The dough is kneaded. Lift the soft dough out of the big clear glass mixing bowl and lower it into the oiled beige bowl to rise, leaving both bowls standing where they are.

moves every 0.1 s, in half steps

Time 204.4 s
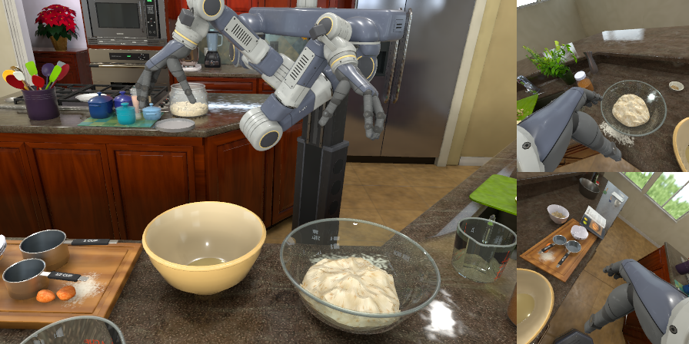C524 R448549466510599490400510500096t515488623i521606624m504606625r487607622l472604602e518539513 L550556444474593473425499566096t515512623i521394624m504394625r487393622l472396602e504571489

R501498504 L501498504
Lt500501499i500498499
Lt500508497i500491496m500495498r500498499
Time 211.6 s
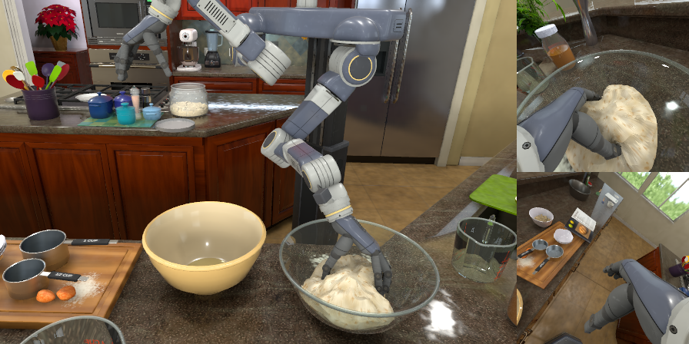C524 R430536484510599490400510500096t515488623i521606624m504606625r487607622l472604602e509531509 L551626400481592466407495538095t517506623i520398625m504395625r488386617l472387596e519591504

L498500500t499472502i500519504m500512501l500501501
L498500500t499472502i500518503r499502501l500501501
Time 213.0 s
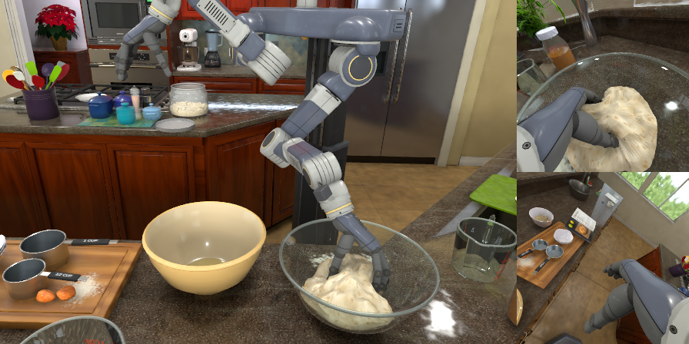C524 R430536484510599490400510500096t515488623i521606624m504606625r487607622l472604602e509531509 L551624400481592466408495538071t517494627i520410626m504407626r488392620l471394601e518590504

L500496502t500473499i501516499m500510499
L500496502r500508502
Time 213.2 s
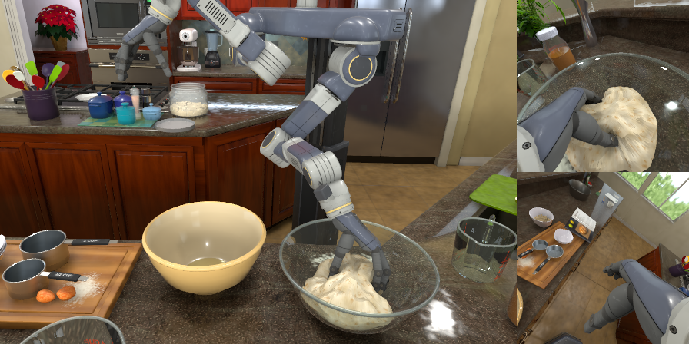C524 R430536484510599490400510500096t515488623i521606624m504606625r487607622l472604602e509531509 L551624400481592466408495538069t517494627i520412626m504408625r488393621l471394600e518590504

L500494502t500473498r500507502
Lt500473497i500515499m500509499
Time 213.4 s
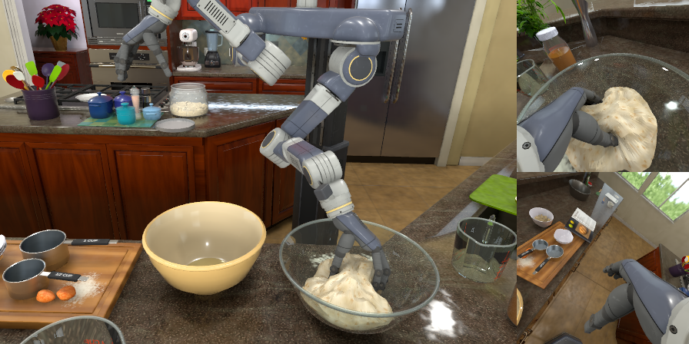C524 R431536483510599490400510500096t515488623i521606624m504606625r487607622l472604602e509531509 L551624400481592467408495538066t517492627i520413626m504409625r488396622l471394600e518590503

L499494502m500509499r500505501
Lt500474496i500515499m500510499
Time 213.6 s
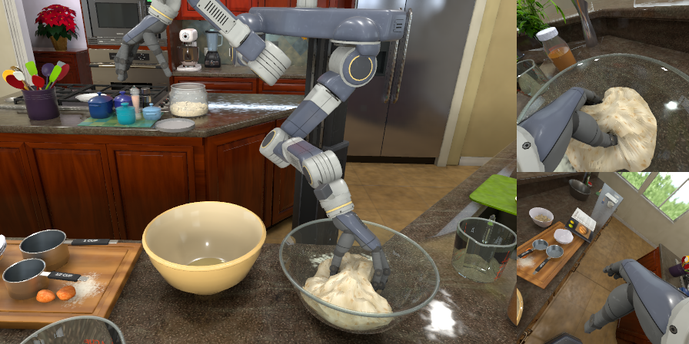C524 R431536483510599490400510500096t515488623i521606624m504606625r487607622l472604602e509531509 L551623400481592467408495538064t516490627i520414626m504410625r488396622l471394601e518590503

Lt500474496i501516499
Lt501474496m500510499r500505501
Lt501474496i501516499m500510499
Lt501473495i500517498m500511498
L500496502
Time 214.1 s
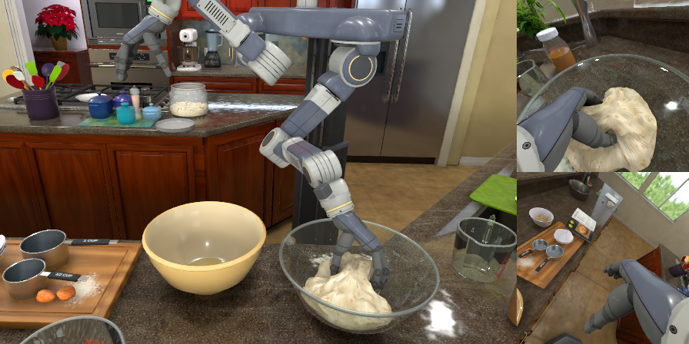C524 R431536484510599490400510500096t515488623i521606624m504606625r487607622l472604602e509531509 L551623400481592466408495538059t516488626i520416626m505413625r488398622l471394601e518590503

L500494502t501473495i500517498m500511499
Lt501472494i501518498m500512499
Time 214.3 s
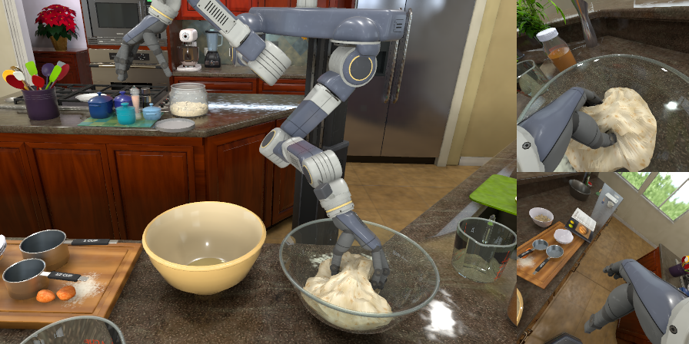C524 R431536484510599490400510500096t515488623i521606624m504606625r487607622l472604602e509531509 L551623400481592467408495538057t516487626i520417626m505414625r488399622l471394601e518590503

L501494504t501472493i501519497m500513498
L501494504t501468491i500523496m500517497r500503500
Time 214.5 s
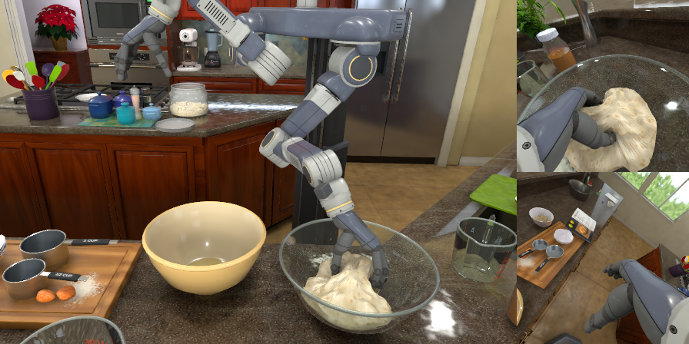C524 R431536483510599490400510500096t515488623i521606624m504606625r487607622l472604602e509531509 L551623400481592467408495538054t516486626i520418626m505415625r488399622l471395601e518590503

L499494504t502467490i500524495m500518497
L499492504t502467490i500524495m500518497r500503500
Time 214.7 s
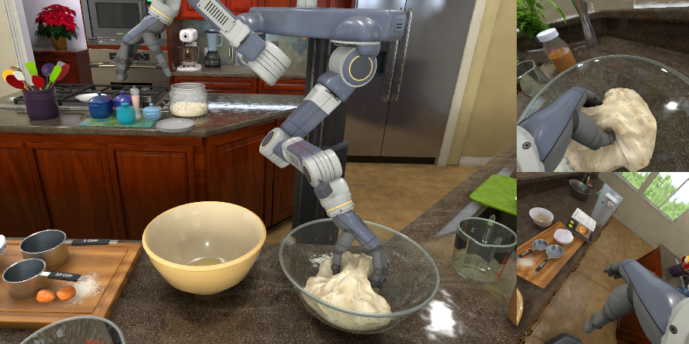C524 R431536483510599490400510500096t515488623i521606624m504606625r487607622l472604602e509531509 L551623400481592467408495538048t516484625i520422625m505419625r488401622l471395601e518590503

Lt502467490i500523495m500517497r500503500
L501492504t502467490i500523495m499517497r500503500
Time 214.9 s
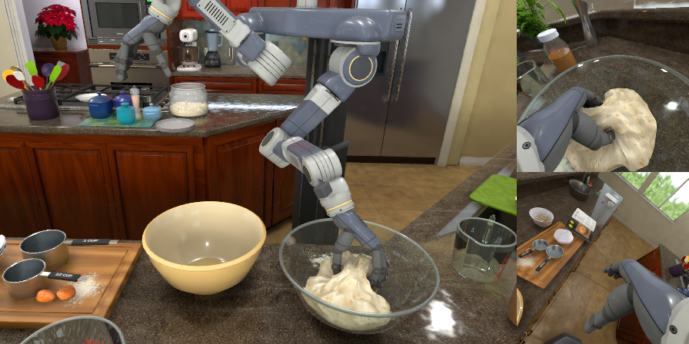C524 R431536483510599490400510500096t515488623i521606624m504606625r487607622l472604602e509531509 L551622400481592467408495538044t516482624i520424625m505422626r488402622l471395601e518590503

L501492504t502467490i500523495m499517497r499503500
L499490504t502466490i500523495m500517496r499503500
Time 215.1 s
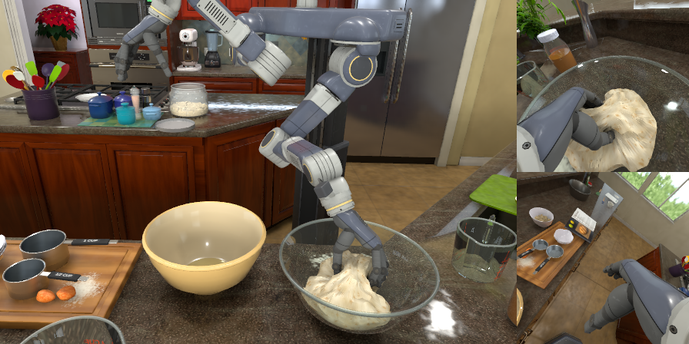C524 R431536483510599490400510500096t515488623i521606624m504606625r487607622l472604602e509531509 L551622400481592467408495538043t516482624i520426625m504423626r488404622l471395601e518589503

L499480504r500503500
L499466504t503465489i500523494m500516496r500504500
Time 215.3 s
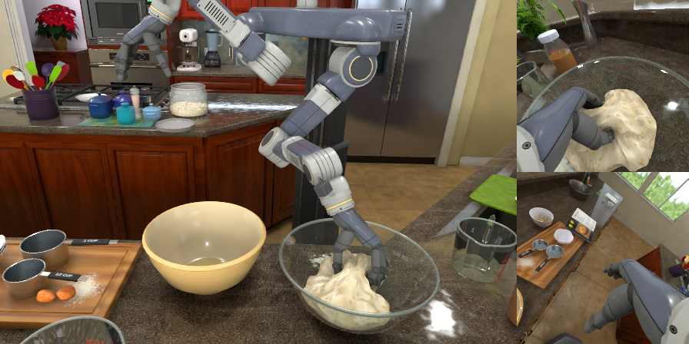C524 R431536483510599490400510500096t515488623i521606624m504606625r487607622l472604602e509531509 L551622400481592467408495538040t515481624i520427626m504425626r488405622l471395601e517589503

L501446504m500516496
R500498506 L501428504t504466489i500523494m500516496r500504500e472474478
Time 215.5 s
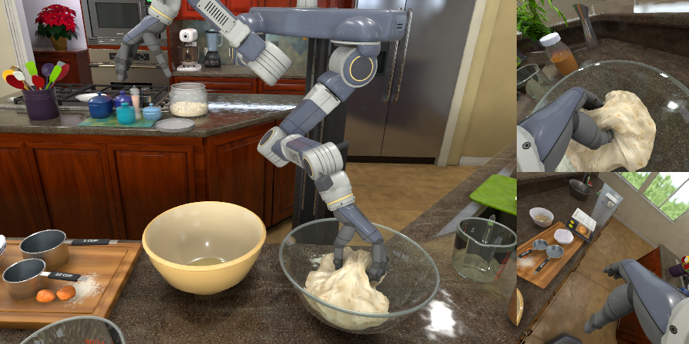C524 R431536483510599491400510500096t515488623i521606624m504606625r487607622l472604602e509531509 L551619400481593467408495538037t514480624i520429626m504426626r488407622l471395601e516588502

L502404508t504465488m500516495r500504500e466464471
L502394508i500522493m500516495r500504500e467462467
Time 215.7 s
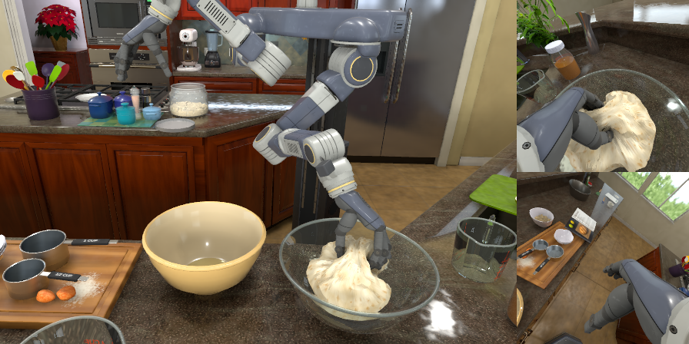C524 R431536483510599490400510500096t515488623i521606624m504606625r487607622l472604602e509531509 L551608400481592467408495538035t514479624i520431626m504428626r488410622l471395601e512585499

L501396506t505465488i500522493m500516495r500504500e468458463
L500402506t505465488r500504500e468454463
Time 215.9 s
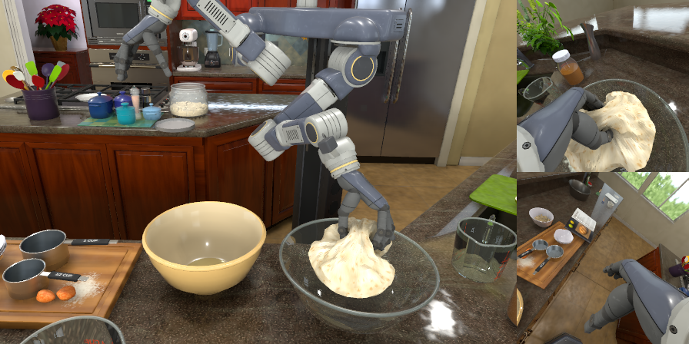C524 R430536483510599490400510500096t515488623i521606624m504606625r487607622l472604602e509531509 L551598400481592467408495538033t513479624i520432626m504429626r488412622l471395601e509580495

L499408504r500504500e472456464
L501422504t505465488i500521493m501515495r500504500e476460469
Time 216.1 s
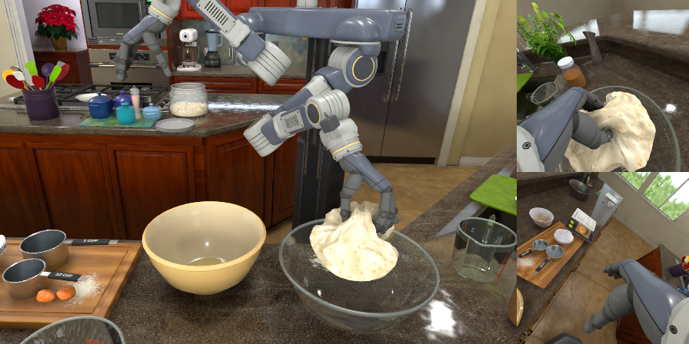C524 R431536483510599490400510500096t515488623i521606624m504606625r487607622l472604602e509531509 L551591400481592467408495538032t513479624i520432626m504430626r488413622l471395601e506576492

L501450506i500521493r500504499e485474481
Lt505465488r500504499e494490493
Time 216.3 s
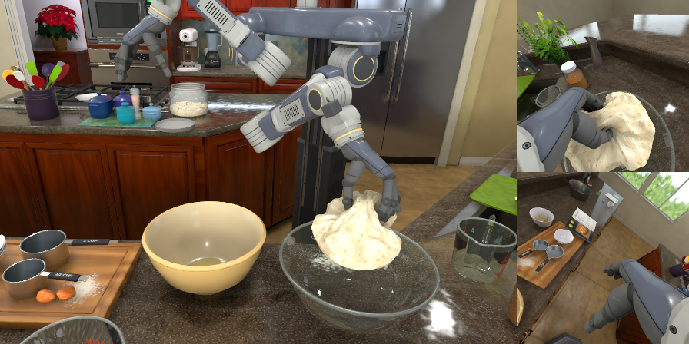C524 R431536483510599490400510500096t515488623i521606624m504606625r487607622l472604602e509531509 L551583400481592467408495538030t514478624i520433626m504432626r488415622l471395601e505573489

Li500521493m500514495r500504500
Lt505465487r500505500
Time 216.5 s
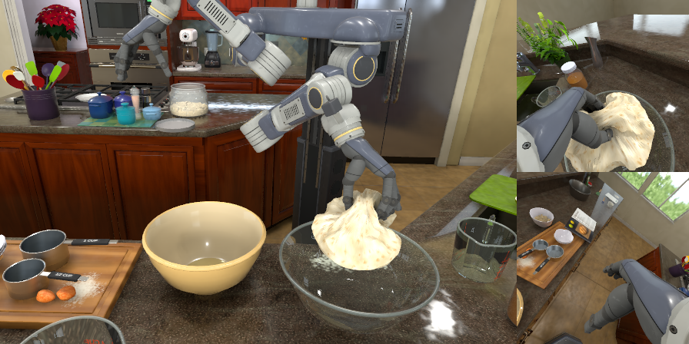C524 R431536483510599490400510500096t515488623i521606624m504606625r487607622l472604602e509531509 L551583400481592467408495538029t514477624i520434626m504432626r488416621l471395601e505573489

Li500521493m500514495
Lr500505500
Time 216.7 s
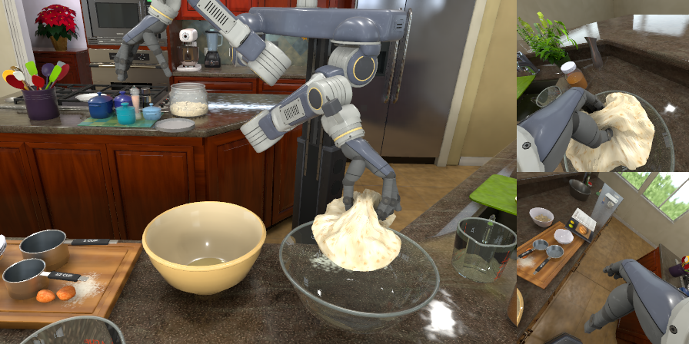C524 R431536483510599490400510500096t515488623i521606624m504606625r487607622l472604602e509531509 L551584400481592467408495538028t514477624i520434626m504433626r488419622l471395601e505573489

Lt505465487
Li500521493r500504500
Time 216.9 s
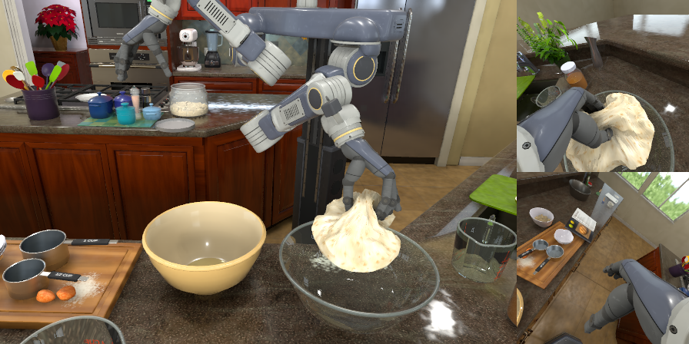C524 R431536483510599490400510500096t515488623i521606624m504606625r487607622l472604602e509531509 L551584400481592467408495538027t514476624i520435626m504434626r488420622l471395601e505573490

Lm501513495r500505499
hold
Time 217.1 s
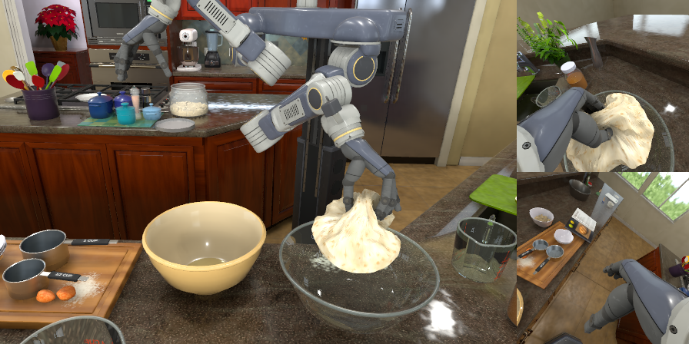C524 R431536483510599490400510500096t515488623i521606624m504606625r487607622l472604602e509531509 L551584400481592466408495538026t514476624i520435626m504434626r488421622l471395601e505573490

Lt505465487m501513495
Lr500504500
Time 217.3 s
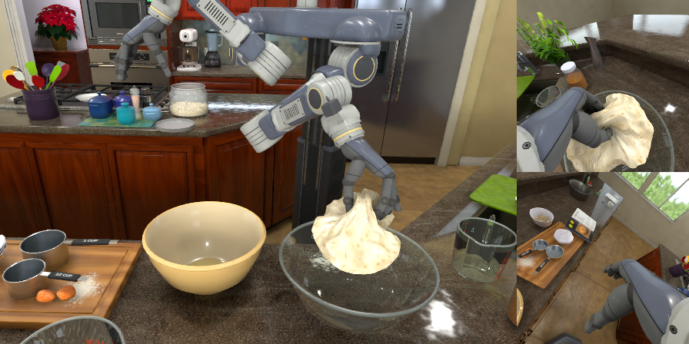C524 R431536483510599490400510500096t515488623i521606624m504606625r487607622l472604602e509531509 L551584400481592466408495538025t514475624i520436626m504435626r488422621l471395601e505573490

Li500521492m500513495
hold
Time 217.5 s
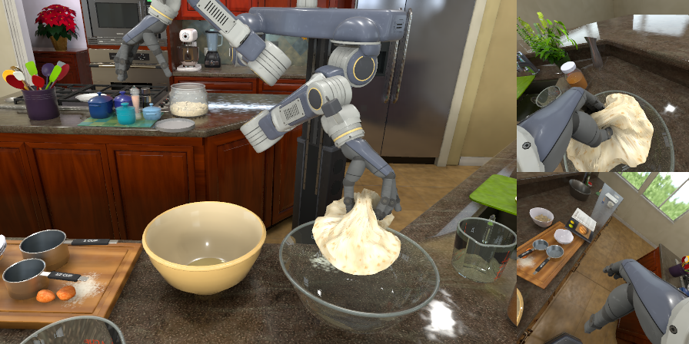C524 R431536483510599490400510500096t515488623i521606624m504606625r487607622l472604602e509531509 L551584400481592467408495538024t514475624i520436626m505435626r488423621l471395601e505573490

Lm500513495r500504499
Lr500504499
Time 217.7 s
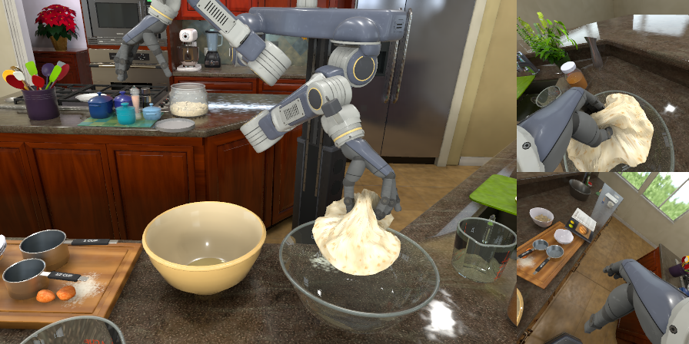C524 R431536483510599490400510500096t515488623i521606624m504606625r487607622l472604602e509531509 L551584400481592467408495538024t514474624i520436626m504435626r488424621l471395601e505573490

Li500521492
L498478507498504500500t504466486m501513495r500503500
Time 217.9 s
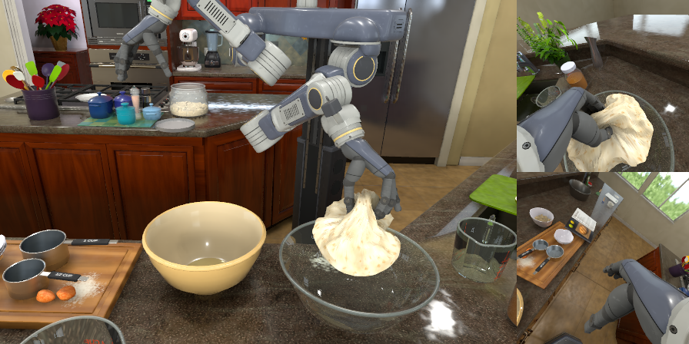C524 R431536483510599490400510500096t515488623i521606624m504606625r487607622l472604602e509531509 L551583400481592467408495538023t514474624i521437626m504436626r488426621l471395601e505573490

L490446509498510500500r500503500
L474424511498518499500r500503500
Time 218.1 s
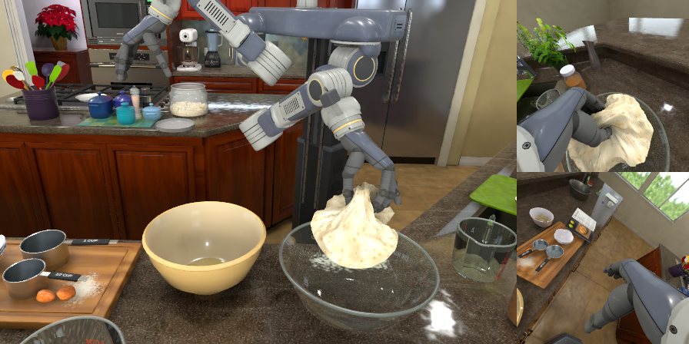C524 R431536483510599490400510500096t515488623i521606624m504606625r487607622l472604602e509531509 L550578400480592467410496543022t514473624i521437626m504436626r488426621l471395601e504571489

L449426517495528497500m500513495r500504500
L427446522495534497500e479484530
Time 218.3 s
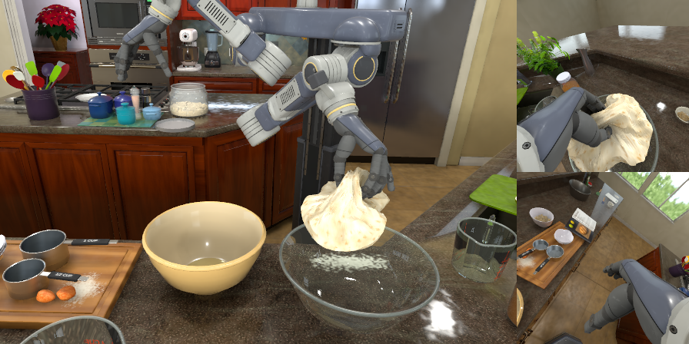C524 R431536483510599490400510500096t515488623i521606624m504606625r487607622l472604602e509531509 L543571401478592468415498553021t514473624i521437626m504436626r488427621l471395601e502568489

L416466525493536498500i499521492e486496543
L411480524493536498500r500504499e494508549
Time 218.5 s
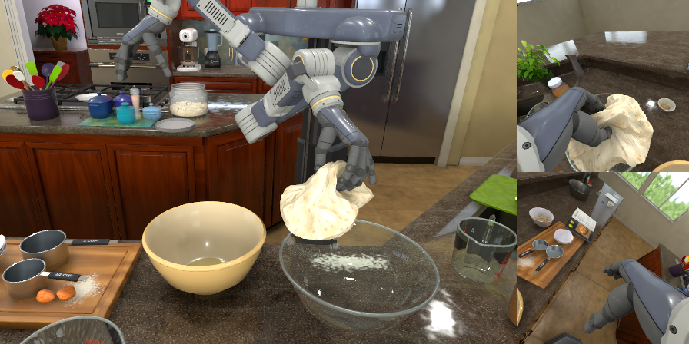C524 R430536483510599490400510500096t515488623i521606624m504606625r487607622l472604602e509531509 L533569404474592469423500564021t514473624i521438626m504437626r488427622l471395601e500568494

L409490525495536497500r500504499e498512548
L409492523496536499500r500504499e499512544
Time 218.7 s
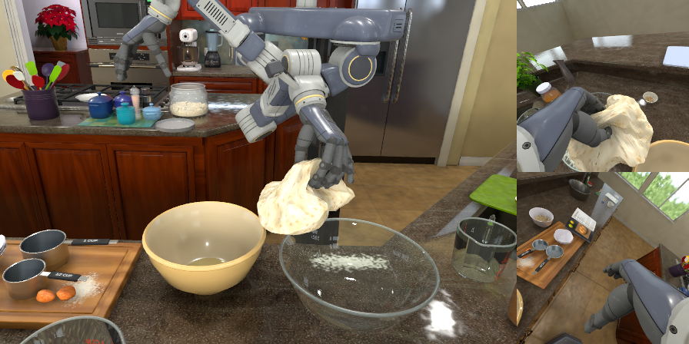C524 R430536483510599490400510500096t515488623i521606624m504606625r487607622l472604602e509531509 L525569405472591470430502571020t513473624i521438626m504437626r488428621l471395601e501570500

L411492522496534499500t505466486m501512495e500510539
L411490524495534497500e501508537
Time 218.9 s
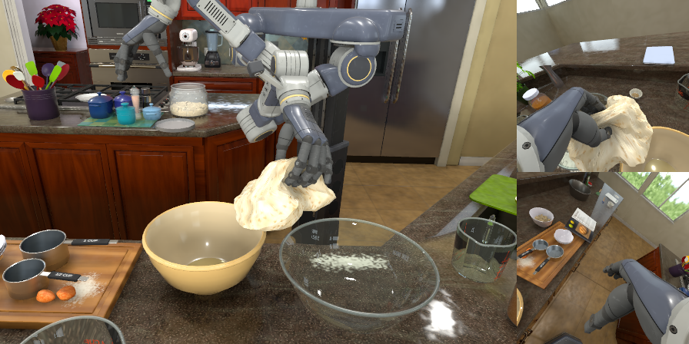C524 R431536483510599490400510500096t515488623i521606624m504606625r487607622l472604602e509531509 L513569408469591473443504582020t513473624i521439626m504438626r488429621l471395601e501571504

L409490525495536497500e502510532
L409490525493536498500e504506524
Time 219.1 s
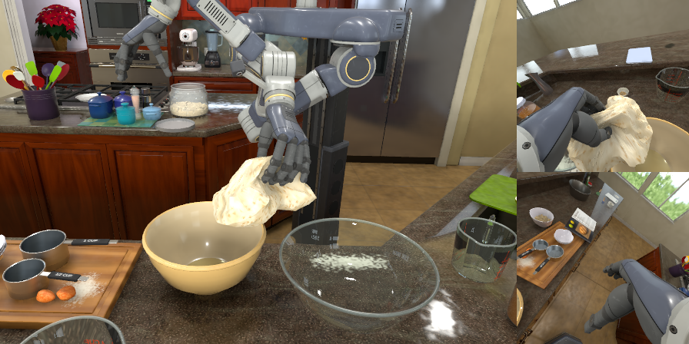C524 R430536483510599490400510500096t515488623i521606624m504606625r487607622l472604602e509531509 L503570410467591476454507589020t513473624i521439626m505438626r488429621l471395601e502572508

L411492524493536498500r500503500e503504522
L413498524495536497500e503506520
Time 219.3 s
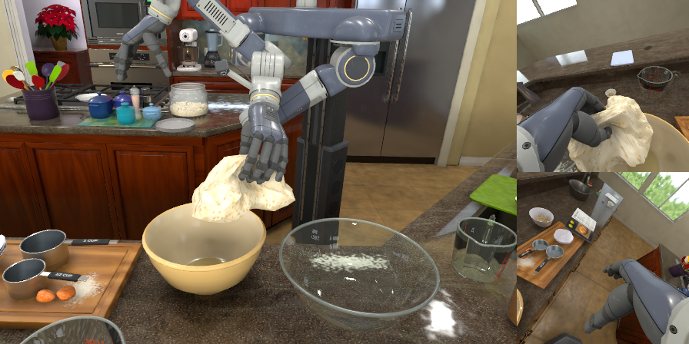C524 R430536483510599490400510500096t515488623i521606624m504606625r487607622l472604602e509531509 L495570412465591478464509593019t513473624i521439626m505438626r488429621l471395601e503573511

L415508523495536497500r500503499e506510517
L421524522495534497500r500504499e512518516
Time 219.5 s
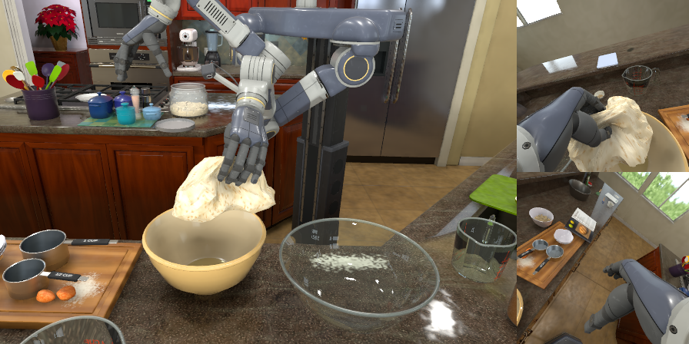C524 R430536483510599490400510500096t515488623i521606624m504606625r487607622l472604602e509531509 L483572415464591482480512597019t513473624i521439625m505438626r488430621l471395601e504575512

L435544519496532499500e524530513
L456566513496526499500e536542512
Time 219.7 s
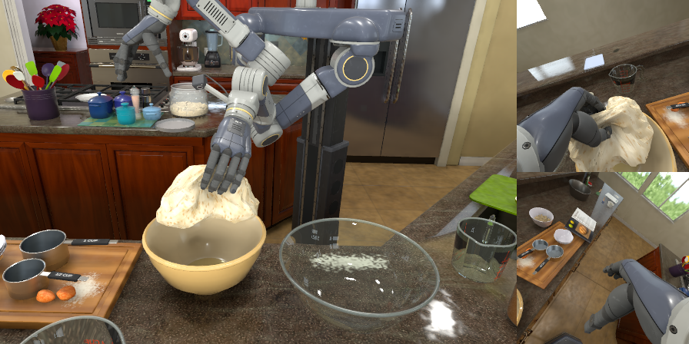C524 R430536483510599490400510500096t515488623i521606624m504606625r487607622l472604602e509531509 L476579416462591485492513599019t513473624i521440625m505439625r488431621l471395601e506578514

L481582507498514499500e545548514
L499592504m500511496e549548514
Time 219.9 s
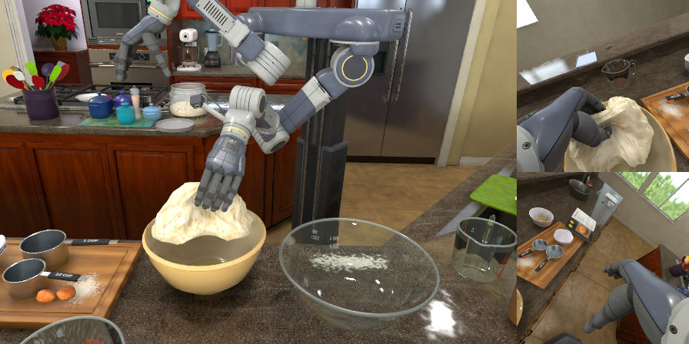C524 R430536483510599490400510500096t515488623i521606624m504606625r487607622l472604602e509531509 L474587417463592485496514599018t513473624i521440625m505439625r488431621l471395601e511584516

L505590503e547542515
L505582503499500502500r500503500e542534512
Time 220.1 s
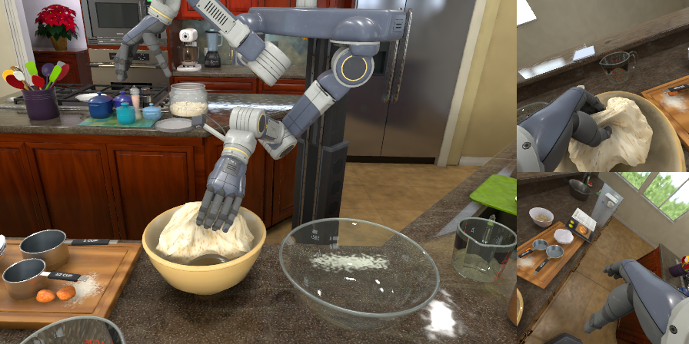C524 R430536483510599490400510500096t515488623i521606624m504606625r487607622l472604602e509531509 L474601416462592486496514599018t513473624i521440625m504439626r488432621l471395601e517589517

L503568503t505466486i499519492m500511495e535526508
L503556503r500503499e528520503
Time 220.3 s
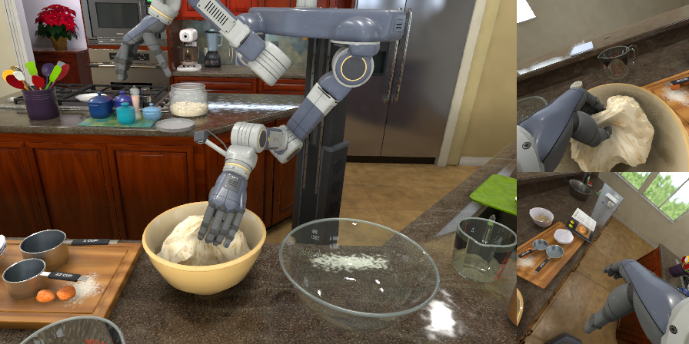C524 R431536483510599490400510500096t515488623i521606624m504606625r487607622l472604602e509531509 L474609416461591485496514599018t513473624i520441625m504439626r487432621l471395601e522592518

L501544504r500504499e521514501
L499544504t505469488i500515494m501508496r500502500e515508500
